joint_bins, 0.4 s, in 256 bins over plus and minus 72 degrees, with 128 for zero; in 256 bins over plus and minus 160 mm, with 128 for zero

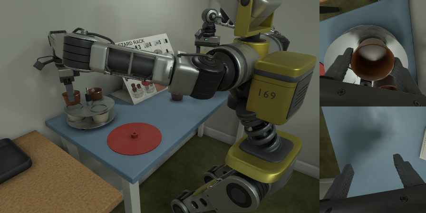R joints 97 63 -78 119 -78 104 -49, 365 -251 171, 0 0 -100, 96 29 0, 70. L joints 108 47 -114 64 -75 86 -98, 543 378 120, 1 0 -100, 93 -37 0, 66. Torso joints 349. Base. Camera -244 647 463, 64 -61 -46, -69 -72 0

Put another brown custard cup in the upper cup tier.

128 128 128 128 128 128 128 162 126 128 128 129 127 126 128 145 128 128 128 128
